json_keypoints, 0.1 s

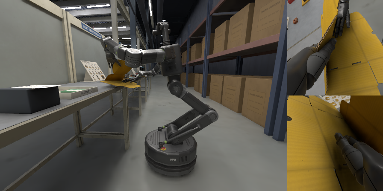R 413 -83 773, 29 32 -90, 55 71 43, 30, tips 56 104 74, 27 143 97, 8 155 100, -14 147 94, -39 124 85. L 480 204 950, -5 7 -100, -9 99 8, 31, tips 56 -103 76, 27 -143 97, 4 -153 102, -18 -145 97, -40 -123 85. Base. Camera 138 1257 938, 10 -98 -18, -100 -10 -2
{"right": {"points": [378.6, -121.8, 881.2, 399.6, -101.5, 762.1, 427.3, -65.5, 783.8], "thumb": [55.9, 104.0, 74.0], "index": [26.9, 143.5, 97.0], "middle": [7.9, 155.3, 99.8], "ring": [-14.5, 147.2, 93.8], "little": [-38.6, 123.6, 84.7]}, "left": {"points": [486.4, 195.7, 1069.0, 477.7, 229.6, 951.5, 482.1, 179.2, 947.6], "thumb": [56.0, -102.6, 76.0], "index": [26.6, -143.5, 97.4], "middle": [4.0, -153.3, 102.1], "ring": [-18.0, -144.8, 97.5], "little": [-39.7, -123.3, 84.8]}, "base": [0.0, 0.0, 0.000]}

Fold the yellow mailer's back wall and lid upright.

{"right": {"points": [388.7, -118.4, 869.9, 405.4, -98.5, 751.4, 426.5, -72.6, 764.1], "thumb": [56.0, 104.4, 74.2], "index": [26.8, 143.3, 97.1], "middle": [8.9, 140.3, 113.8], "ring": [-20.5, 142.2, 99.8], "little": [-40.6, 119.5, 87.7]}, "left": {"points": [499.2, 160.1, 1051.0, 478.4, 210.5, 941.4, 480.6, 162.5, 930.0], "thumb": [52.3, -104.9, 74.4], "index": [27.4, -146.3, 93.6], "middle": [4.0, -152.7, 102.6], "ring": [-18.0, -144.9, 97.4], "little": [-39.8, -123.3, 84.7]}, "base": [0.0, -0.2, -0.001]}
